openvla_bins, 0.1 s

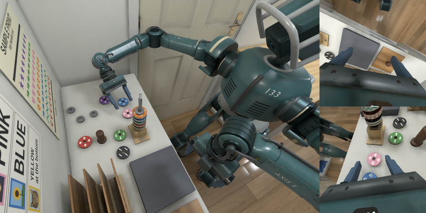R -171 -18 726, 43 86 28, -69 51 -51, 70. L 130 187 477, -13 62 77, 60 67 -43, 110. Base. Camera 637, 13 -62 -77

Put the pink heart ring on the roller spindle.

129 130 129 128 128 128 162 128 128 128 128 128 128 255 128 128 128
